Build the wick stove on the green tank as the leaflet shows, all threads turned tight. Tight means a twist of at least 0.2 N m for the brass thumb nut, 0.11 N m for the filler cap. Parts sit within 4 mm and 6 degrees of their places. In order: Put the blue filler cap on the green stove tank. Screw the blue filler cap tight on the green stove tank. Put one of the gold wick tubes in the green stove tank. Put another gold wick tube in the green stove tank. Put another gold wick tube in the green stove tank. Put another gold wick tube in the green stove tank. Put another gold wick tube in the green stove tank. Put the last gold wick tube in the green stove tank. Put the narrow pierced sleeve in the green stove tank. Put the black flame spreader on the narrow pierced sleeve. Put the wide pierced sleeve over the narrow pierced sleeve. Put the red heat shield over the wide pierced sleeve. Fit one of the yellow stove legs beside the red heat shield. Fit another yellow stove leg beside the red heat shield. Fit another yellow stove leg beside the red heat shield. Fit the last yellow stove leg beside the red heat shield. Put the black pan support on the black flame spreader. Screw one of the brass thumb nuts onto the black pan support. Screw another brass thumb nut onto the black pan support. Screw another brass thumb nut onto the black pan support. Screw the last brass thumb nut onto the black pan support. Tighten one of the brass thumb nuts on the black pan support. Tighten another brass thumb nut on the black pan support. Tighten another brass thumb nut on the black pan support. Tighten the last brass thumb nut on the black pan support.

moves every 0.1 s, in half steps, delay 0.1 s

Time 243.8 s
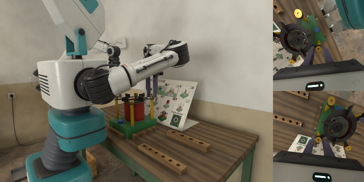C511 R520555477500600500420500560035e538497404 L467555482500600500406500467035e405465518

R500500500500468500500
hold
hold
hold
hold
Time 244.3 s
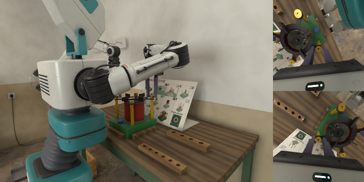C511 R520555477500600500410500543035e538498405 L467555482500600500405500467035e405465518

R500502500
hold
hold
hold
R500500500500500500465 L500500500500500500465
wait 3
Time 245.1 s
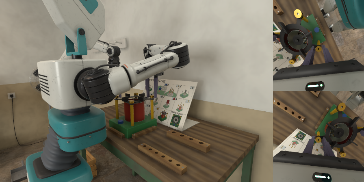C511 R520555477500600500410500543035e538499405 L467555482500600500405500467035e405466518

hold
hold
hold
hold
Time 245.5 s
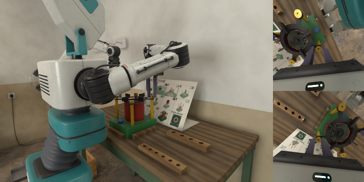C511 R520555477500600500410500543026e538498405 L467555482500600500405500467033e405466518

hold
hold
R500500500500508500500 L500500500500508500500
R500500500500532500500 L500500500500532500500
R500500500500560500500 L500500500500560500500
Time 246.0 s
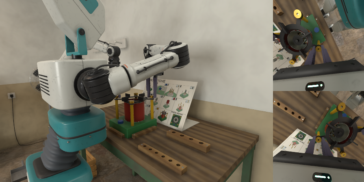C511 R520555477500600500411500545026e538498405 L467555482500600500405500470025e405466518

R500500500500584500500 L500500500500586500500e507526524
R500500500500600500500 L500500500500602500500
R500500500500606500500e494480496 L500502500500606502500e509532524
R500500500500606500500 L500500500500608502500
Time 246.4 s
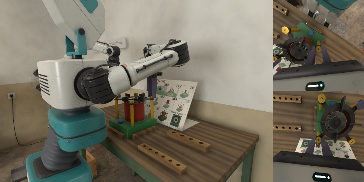C511 R520555477500600500451500587026e538496404 L467556482500600500404500529024e406472523

R500500500500606500500 L500500500500608500500e509530520
R500500500500606500500 L500500500500608500500
R500500500502606500500 L500500500500608500500
R500500500500608500500 L500500500500608500500e509528514
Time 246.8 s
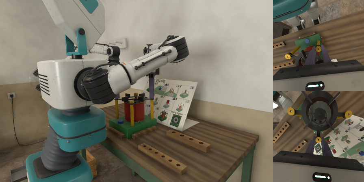C511 R520555477500600500529500596026e536492404 L467556482500600500456500590024e408479528

R500500500500608500500 L500500500500610500500
R500500500502606500500e492478496 L500500500500610500500e509526512
R500500500500606500500 L500500500500608500500
R500500500500606500500 L500500500500608500500e510524510
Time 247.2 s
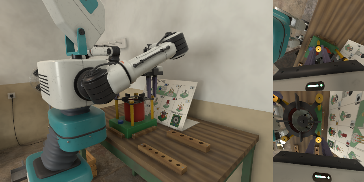C511 R520555477500600500590500544026e535489403 L467556482500600500537500593024e410485531

R500500500500606500500 L500500500500608500500
R500500500500606500500 L500500500502608500500
R500500500500608500500e484474497 L500500500500608500500e510522506
R500500500500608500500 L500500500500610500500
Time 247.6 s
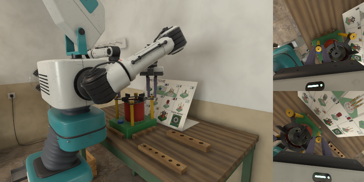C511 R520555477500600500594500466026e533484403 L467556482500600500593500536024e413491534

R500500500500606500500 L500500500500610500500
R500500500500606500500 L500500500500608500500e508522506
R500500500500606500500 L500500500500608500500
R500500500500606500500 L500500500500608500500
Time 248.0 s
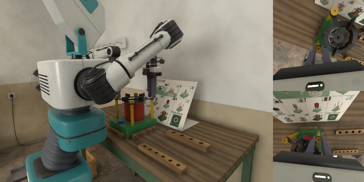C511 R520555477500600500539500408026e529479403 L467556482500600500590500455024e415496535

R500500500500606500500 L500500500500608500500e508522504
R500500500500606500500e474472503 L500500500500608500500
R500500500500608500500 L500500500500610500500
R500500500500602500500 L500500500500604500500
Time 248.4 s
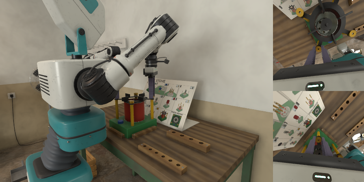C511 R520555477500600500461500408026e525474403 L467556482500600500528500404024e417501536

R500500500500584500500 L500500500500586500500e504512502
R500500500500562500500 L500500500500564500500
R500500500500532500500 L500500500500534500500
hold
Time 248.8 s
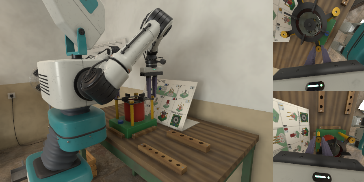C511 R520555477500600500413500450026e520469404 L467556482500600500464500407024e418505537

hold
R500500500500500500510 L500500500500500500510
R500500500500500500509
hold
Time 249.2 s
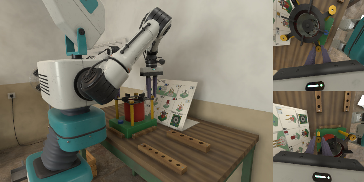C511 R520555477500600500411500454027e520469404 L467556482500600500460500409024e418505537

hold
hold
hold
L500500500500498500500
R500500500500480500500 L500500500500480500500
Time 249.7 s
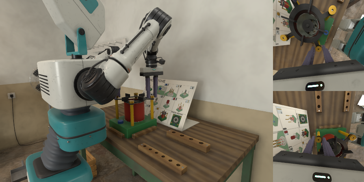C511 R520555477500600500411500454035e520469404 L467556482500600500460500409034e418505537

R500500500500452500500 L500500500500452500500
R500500500500426500500 L500500500500424500500
R500500500500404500500 L500500500500404500500e490478498
R500500500500394500500 L500500500500394500500
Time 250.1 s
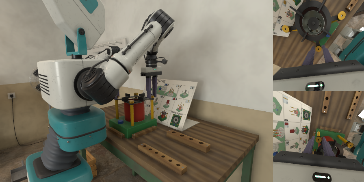C511 R520555477500600500432500427035e523472403 L467556482500600500493500400034e418504536

R500500498500392498500 L500500500500392500500
R500500500500392498500 L500500500500392500500e488476497
R500500500500390500500 L500500500500390500500
R500500500500390500500e516522501 L500500500500390500500
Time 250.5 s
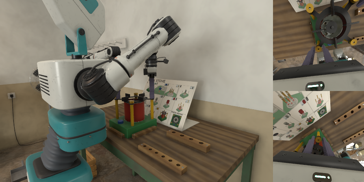C511 R520555477500600500506500400035e528477403 L467556482500600500567500426034e416499536

R500502500500392500500 L500500500500390500500
R500502500500392500500 L500500502500390500500e488472493
R500500500500390500500 L500500500500392500500
R500500500500390500500 L500500500500392500500
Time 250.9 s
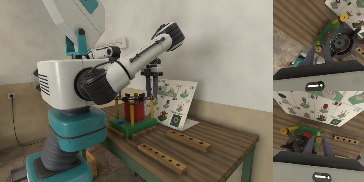C511 R520555477500600500578500438035e532482402 L467556482500600500600500501034e413493534

R500500500500390500500 L500500500500390500500e490472490
R500500500500392500500 L500500500500390500500
R500500500500392500500e506516502 L500500500500392500500
R500500500500390500500 L500500500500392500500e491472488
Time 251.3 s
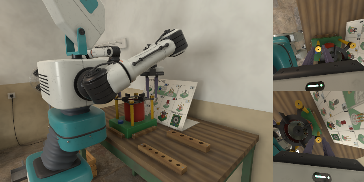C511 R520555477500600500599500516035e535488403 L467556482500600500567500575034e411487533

R500500500500390500500 L500498500500390500500
R500500500500392500500 L500498500500390500500e491470486
R500500500500392500500 L500500500500392500500
R500500500500390500500 L500500498500392500500e491470484
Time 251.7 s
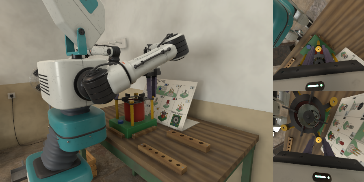C511 R520555477500600500555500584035e536492403 L467556482500600500490500599034e409481530

R500500500500390500500 L500500500500390500500
R500502500500390498500 L500500500500390500500e491468480
R500500500500390498500 L500500500500392500500
R500500500500392500500 L500500500500392500500e489466475
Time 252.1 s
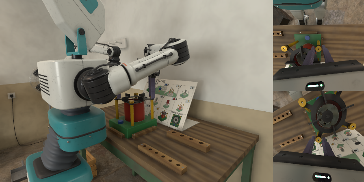C511 R520555477500600500474500597035e537496404 L467556482500600500419500559034e408475525

R500500500500392500500 L500500500500392500500
R500500500500404500500e502508502 L500500500500404500500
R500500500500422500500 L500500500500422498500
R500500500500452500500 L500500500500452498500
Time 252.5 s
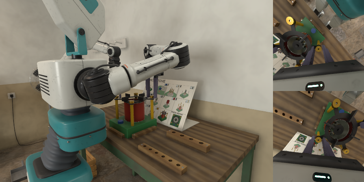C511 R520555477500600500413500550035e538499404 L467556482499600500401499485034e406468520

R500500500500482500500 L500500500500482500500
L500500500
hold
R500500500500500498465 L500500500500500500466
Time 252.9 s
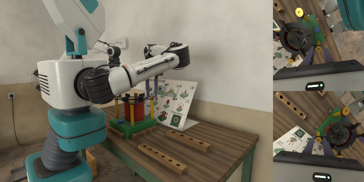C511 R520555477500600500405500530035e538499404 L467556482500600500407500463034e405466518

L500500500
hold
hold
hold
